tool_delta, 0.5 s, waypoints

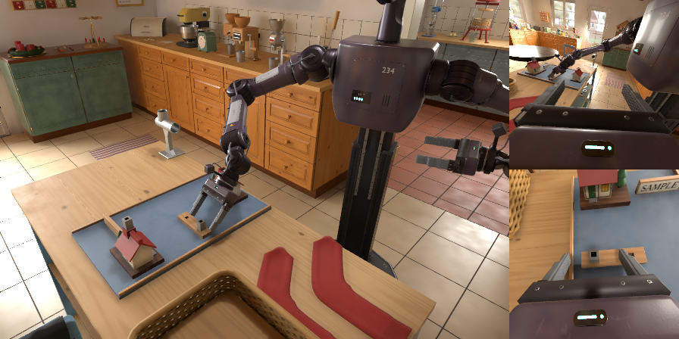R -155 655 833, -51 71 -49, -69 0 72, 93. L 460 394 807, -84 7 55, 54 -6 84, 110. Base. Camera 712, 0 50 87, 100 -1 0

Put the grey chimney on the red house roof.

R493500512500500500439 L500500500500500500500 B500500500
